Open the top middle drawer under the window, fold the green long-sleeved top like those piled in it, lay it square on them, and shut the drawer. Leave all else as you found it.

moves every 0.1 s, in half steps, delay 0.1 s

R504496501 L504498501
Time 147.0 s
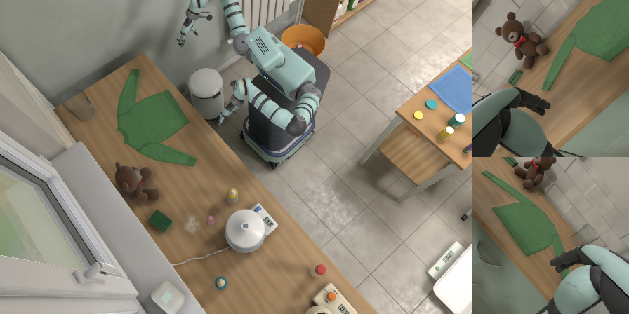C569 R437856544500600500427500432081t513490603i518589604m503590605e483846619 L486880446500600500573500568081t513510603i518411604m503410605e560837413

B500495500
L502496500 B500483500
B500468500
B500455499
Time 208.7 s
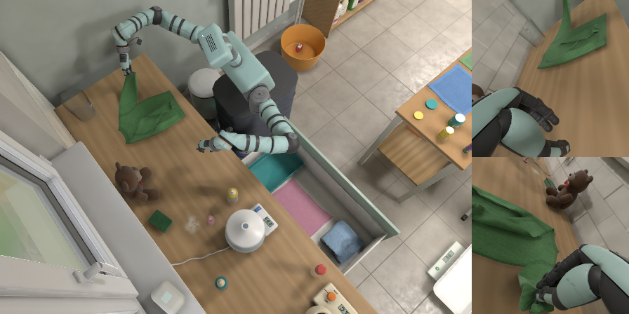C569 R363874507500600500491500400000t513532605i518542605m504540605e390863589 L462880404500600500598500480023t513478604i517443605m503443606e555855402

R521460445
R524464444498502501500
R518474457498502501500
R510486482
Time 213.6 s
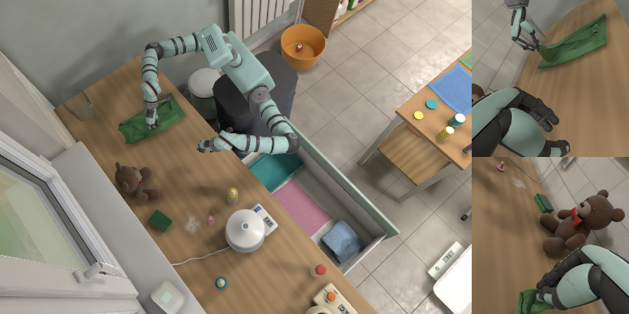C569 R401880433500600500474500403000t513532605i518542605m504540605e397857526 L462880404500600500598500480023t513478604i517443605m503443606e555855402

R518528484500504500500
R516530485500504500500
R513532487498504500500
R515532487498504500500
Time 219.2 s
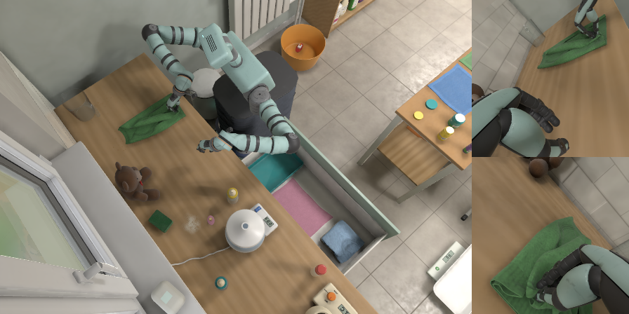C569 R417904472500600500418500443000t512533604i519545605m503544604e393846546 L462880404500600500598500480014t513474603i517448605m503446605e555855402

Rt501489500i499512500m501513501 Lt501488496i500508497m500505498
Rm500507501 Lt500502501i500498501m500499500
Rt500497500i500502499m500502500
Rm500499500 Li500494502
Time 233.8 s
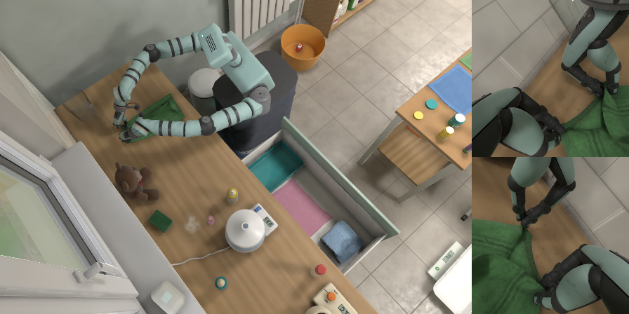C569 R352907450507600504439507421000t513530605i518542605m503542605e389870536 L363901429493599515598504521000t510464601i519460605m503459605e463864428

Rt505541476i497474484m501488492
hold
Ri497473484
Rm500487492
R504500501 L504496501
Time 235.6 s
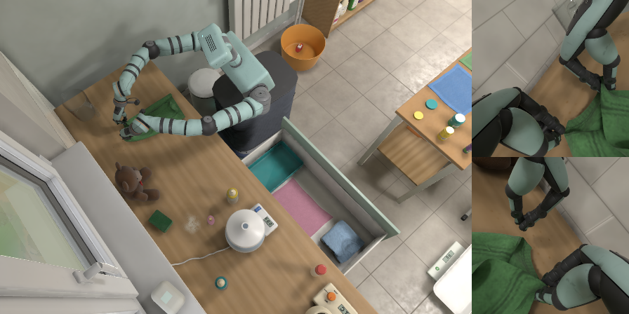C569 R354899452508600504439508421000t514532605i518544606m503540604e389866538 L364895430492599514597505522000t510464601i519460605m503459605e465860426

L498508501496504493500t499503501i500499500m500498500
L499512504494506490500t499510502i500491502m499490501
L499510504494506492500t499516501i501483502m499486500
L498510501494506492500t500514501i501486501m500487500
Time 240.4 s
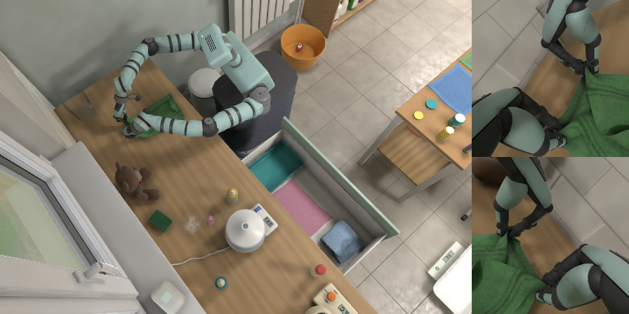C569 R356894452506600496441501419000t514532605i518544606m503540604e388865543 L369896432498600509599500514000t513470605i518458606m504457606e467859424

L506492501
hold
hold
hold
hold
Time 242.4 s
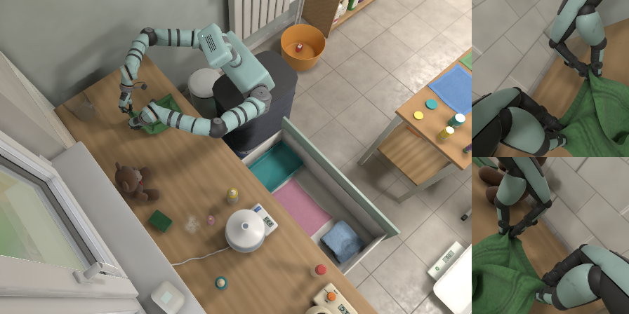C569 R367882460506599489444494417000t514533605i518544606m503540604e387859556 L379883439492599510599506515000t513470605i518458606m504457606e478848417

R541480526496500501500 L541478524501500504500
R539482526497500503500 L541482524501500504500
R539486526497500503500 L541486524499500504500
R541490526495500503500 L543488527499500504500
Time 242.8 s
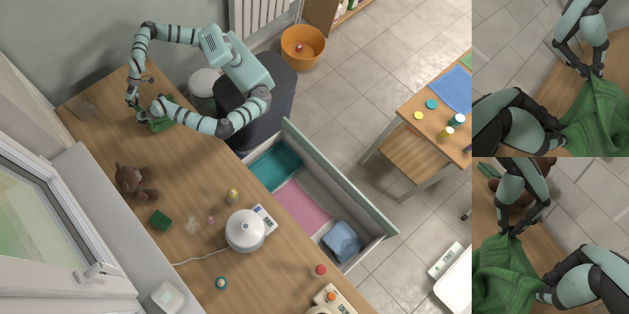C569 R375879465503599485444490417000t514533605i518544606m503540604e387857563 L388879444488599510598510515000t513470605i518458606m504457606e485843414

R543496527493500502500 L543496529501498506500
R543502529493502504500 L543502529500498510500
R541510528493502504500 L543508527500500510500
R539514526493500504500 L541514524498500510500
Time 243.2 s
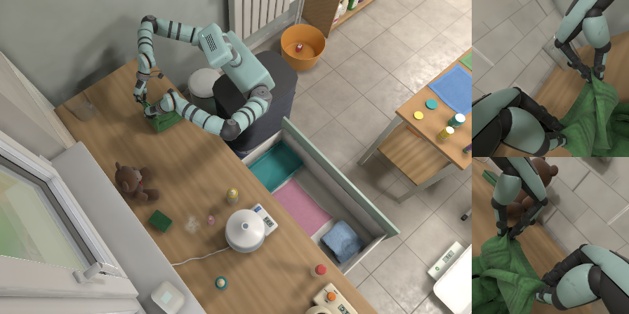C569 R384880471500598479444483419000t514533605i518544606m503540604e388857572 L397880450481598509597517516000t513470605i518457606m504457606e492841411

R540518524493500504500 L540518524498500510500
R538518523493500504500 L538518523500500510500
R534518522492500506500 L534518521500498508500
R528518519492502506500 L530518520500498508500
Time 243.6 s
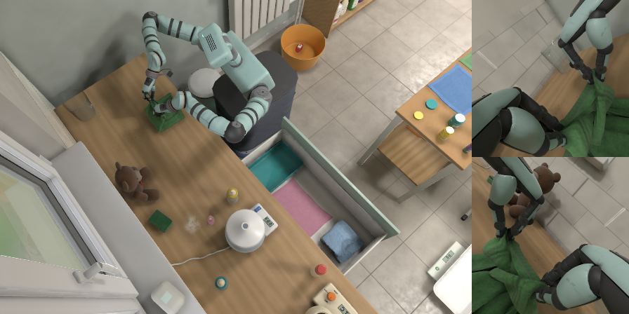C569 R391885477495596473445475420000t514533605i518544606m503540604e389859579 L404885455474596508595525516000t513470605i518457606m504457606e496841408

R525520516493502504500 L527520517500500510500e505506495
R523520516493500504500i496471483 L523522514498500510500
R521520515493500504500 L521522513498498508500
R520522513493500504500 L520522513500498508500
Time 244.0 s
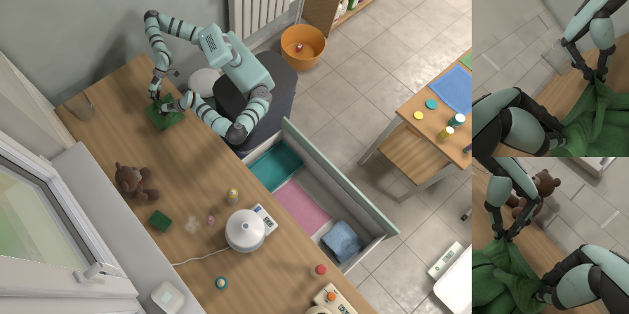C569 R396890480491594468445468423000t514533605i518544606m503540604e389861583 L409890459467594506593532517000t513470605i518457606m504457606e497843407

R520522513493500504500 L520522513500500508500
R520524513493502504500 L520522511498500508500
R518524510493502504500e501510506 L520524511498498508500
R518524510495500505500e499514506 L518524510498498508500
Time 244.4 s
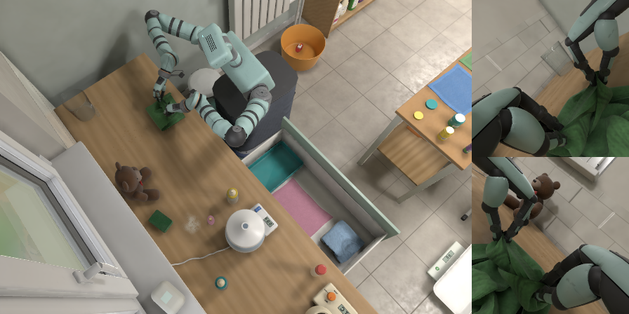C569 R399896482488592462445462425000t514533605i518544606m503540604e389864586 L413895461461592505591538517000t513470605i518457606m504457606e496846405

R514518510497500503500e497516505 L514520510499500506500
R514518503497498503500e493534494 L511518507499500504500
R517514496e480606481 L509512504499500504500
R507510504498502501500e486640482 L509510504501500504500
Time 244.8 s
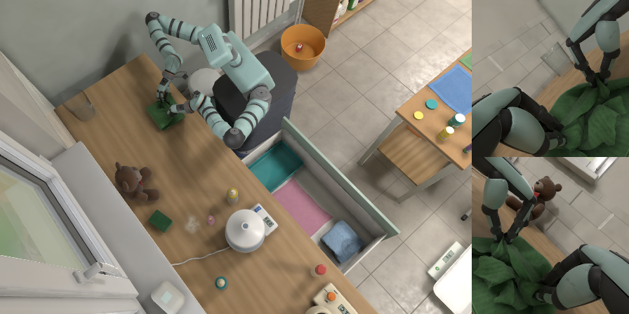C569 R402900483486590460448459426000t514533605i518544606m503540604e387875584 L415900463457590504589542517000t513470605i518457606m504457606e494850405

R498504510e497590495
R499498506
hold
hold
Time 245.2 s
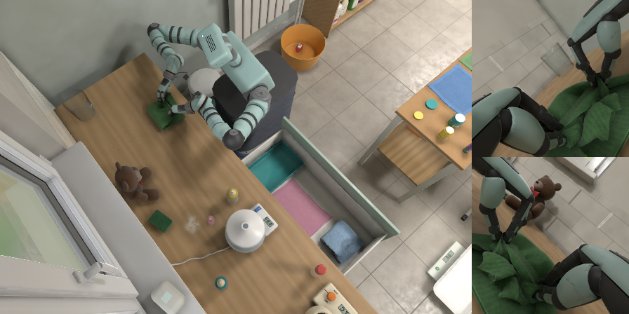C569 R402901484485590459446458427000t514533605i518544606m503540604e387886584 L415901463456590505589542517000t513470605i518457606m504457606e494851404

hold
hold
L500498500
L500498500
L500498498
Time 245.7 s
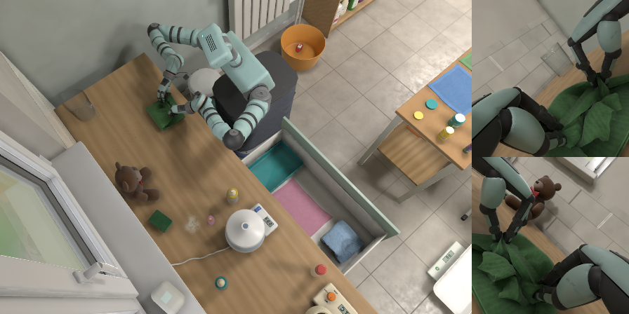C569 R402901484485590459446458427000t514533605i518544606m503540604e387886584 L415901463456590505589542517000t513470605i518457606m504457606e494851404

hold
L502498500
hold
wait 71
R499492498 L499492498498500500500
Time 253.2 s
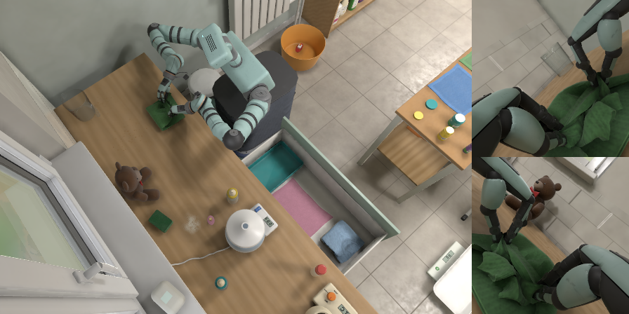C569 R402901484485590459446458427000t514533605i518544606m503540604e387886584 L415901463456590505589542517000t514470605i519457606m504457606e494851404

R495486495 L493488494
R493486494498502500500 L492488492
R493492494 L492490492500498500500
R493498494 L491496494
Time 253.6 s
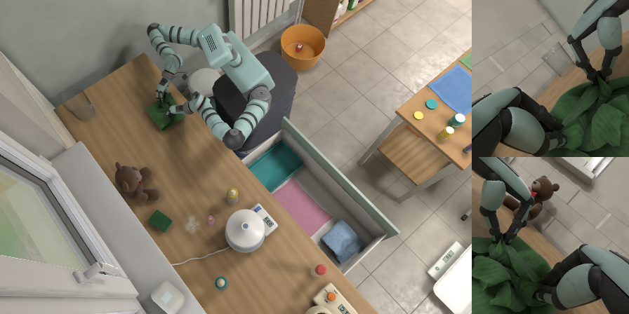C569 R400899483485590459446458427000t514533605i518544606m503540604e387885583 L413899461457590504589542518000t514470605i519457606m504457606e495850404

R495506497 L491504496
R499510498 L495510497
R500510498 L500512498
R502506500
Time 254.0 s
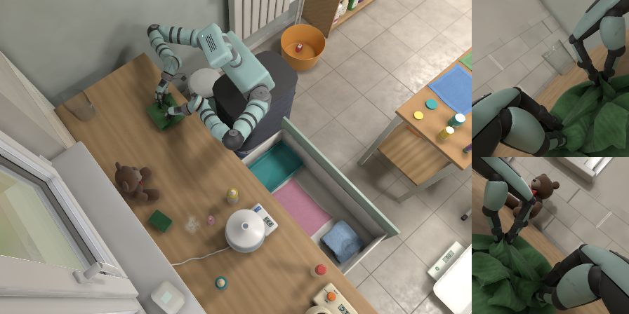C569 R399901482485590459446458427000t514533605i518544606m503540604e387887583 L411901460457590504589542518000t514470605i519457606m504457606e494852404

L502500500
hold
hold
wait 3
R502496500502500499500 L502498500499500498500t505461477
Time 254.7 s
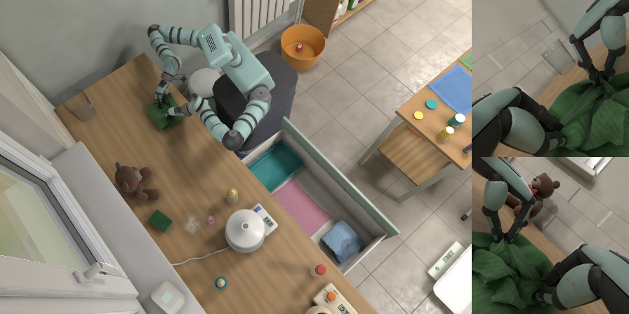C569 R399902482485590459446458427000t514533605i518544606m503540604e387888583 L411902460457590504589542518000t514470605i519457606m504457606e493852404

R500496498507500496500t504533481i497476487m501493496 L500498500500500492500t504466481i496524486m500511493
R501496496512500493500t501513493i499496497m500506499 L500496500501500486500t501485494i499504498m500497498
R501496496514500491500t499490499i500513499m500519501 L498496500502500482500t499508500i499485501m499487500
R500496498514500491500t499482500i500519499m500517501 L498496500502500482500t499515500i499481500m498484500e495480513
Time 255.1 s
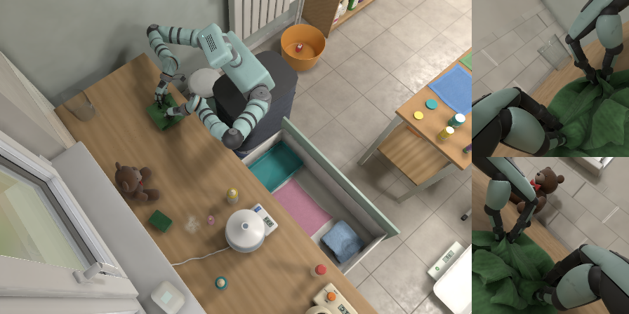C569 R399902482490594466444467424001t513534603i518547605m503547604e386885581 L411902460466594504593533518004t514469604i518453606m505452605e493849406

R500496498516500492500t499478501i499520499m500519501 L500496500502500482500t499519500i499479498m498482499
R499496496517500490500t500487501i499511500m500509501 L500496502502500484500t499512500i500489499m499490500
R501494496515500489500t500496500i500503500 L498496500502500484500t500504500i500497499m500496500
R503496497514500491500 L498496500502500482500i500501500
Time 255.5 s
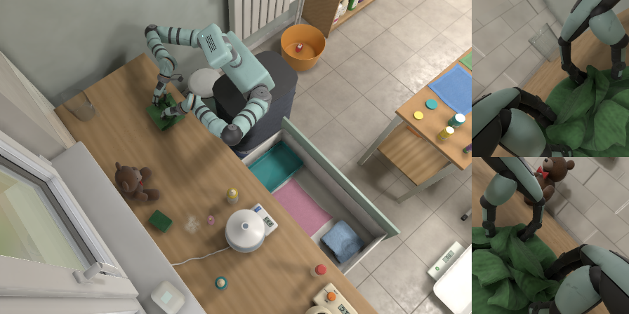C569 R398902481497597478442480421037t513514604i517565605m503564605e385881577 L410902460478597506596520518037t512486604i518435605m503436605e492845408

R501496496514498491500i500499500 L500494502502500482500t500499500
R500496498514498491500 L500496502502500484500
R502502500 L502502500500502490500e492494508
R506506501502500499500 L505506503
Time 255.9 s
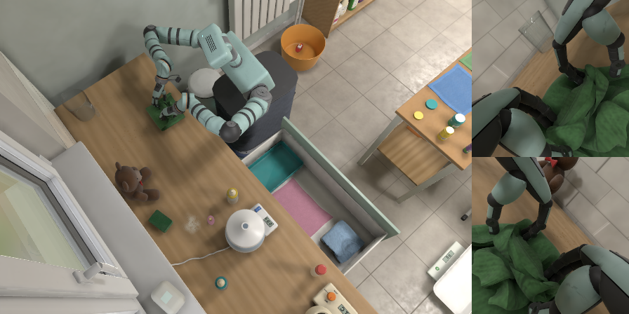C569 R398902481503599487442491419036t513515604i517564605m503564606e385878573 L410902460490599508598509518036t513485604i518437605m504436605e491843410

R513504505 L513504507500500500500
R517500508 L516502510
R517498508 L518498510
R517498508 L520496513
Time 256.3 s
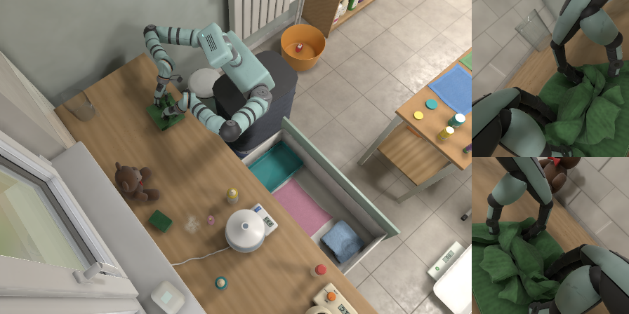C569 R401903482503599487442491419036t513515604i517564605m503564606e385878574 L413903462490599508598509518036t513485604i518437605m504436605e491842411

R518496510 L520496513
R518496510 L518498512
R519496509 L518498512
R519496509 L518496510
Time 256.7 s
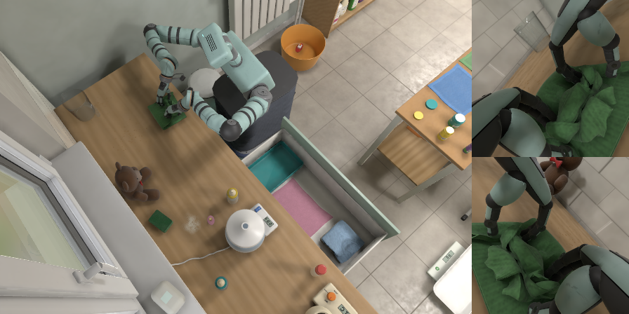C569 R404903484503599487442491419036t513515604i517564605m503564606e385877575 L417903465490599507598509518036t513485604i518437605m504436605e491841411

R519496509 L518494510
R519494509 L518494512
R517494508 L518494512
R516492510 L518492510
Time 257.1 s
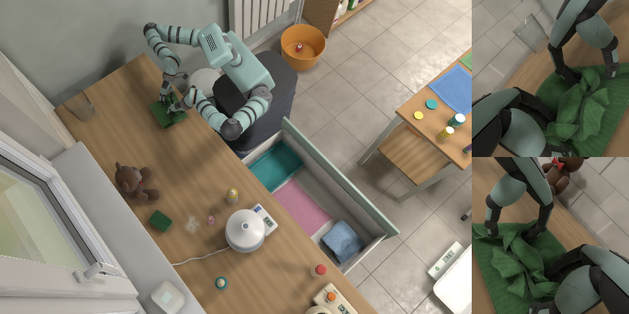C569 R408903486503599487442491419036t513515604i517564605m503564606e385875575 L420903467490599507598509518036t513485604i518437605m504436605e492839411

R511478513502498499500 L518478504502502499500
R509462514503496497500 L518464500503504497500
R507456514503496495500 L517458498503506495500
R505458514503496495500 L515458497503506495500
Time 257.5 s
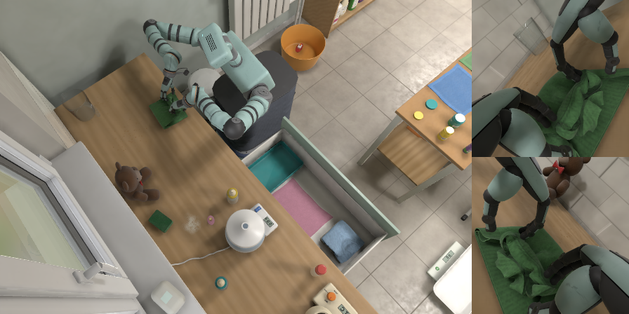C569 R410896489506599489443494418036t513515604i517564605m503564606e386870578 L424896467492599510599506516036t513485604i518437605m504436605e497837411

R504474509 L511474498
R501490502500498500500 L504490499
hold
hold
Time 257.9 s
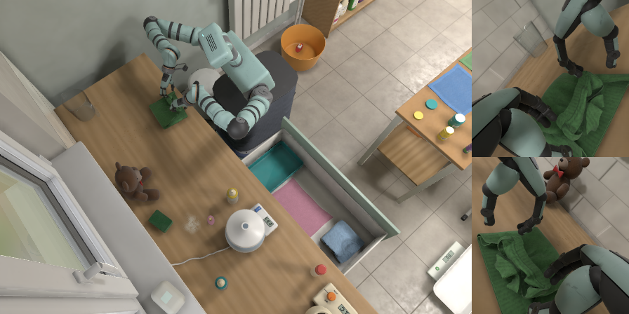C569 R410893490507599490445495417036t513515604i517564605m503564606e386868579 L425893467494599511599505514036t513485604i518437605m504436605e499836410

hold
R498486518503496503500 L493492502496494493500t500497500i500502500m500503500
R490474535507492506500 L485490505493486486500t500495500i500503500m500502500
R488472542507490506500 L481490510492484484500t501483496i500510498m500506498
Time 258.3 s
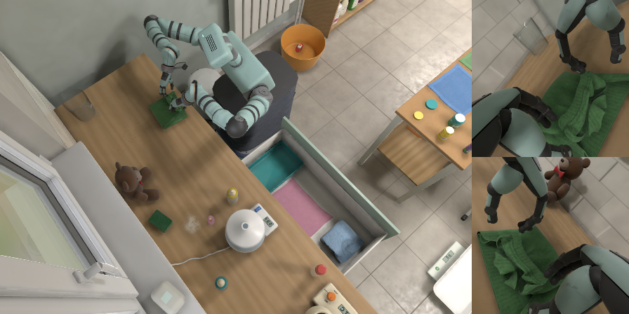C569 R408891494505600493447496415036t513515604i517564605m503564606e388867583 L423893467499600508598500519032t513483604i517438605m504438605e496833414

R488474542505490503500 L481492512492486484500t500498500i500501500m500501500
R486474542507490504500 L481494512493486486500t500504501
R486474542507490506500 L483496512495486486500
R486474540507490506500 L486498515498490489500
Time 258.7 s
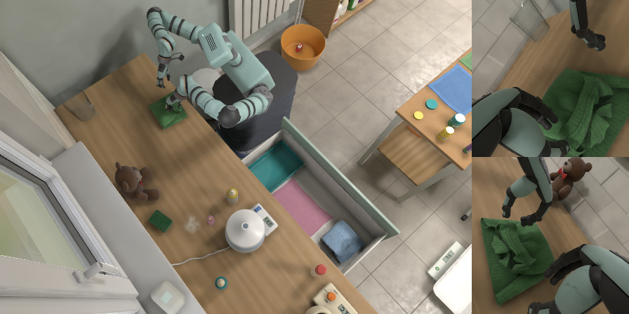C569 R405886504502600497454498411036t513515604i517564605m503564606e392864593 L418892470510599503595489530028t513481604i518440605m504440605e488829423

R488476542505492503500e521496534 L488500516501492494500
R488478542503498503500 L488500516501492496500
R486478542502504500500 L488502516501494496500
R485478544500506500500 L490502516503494495500
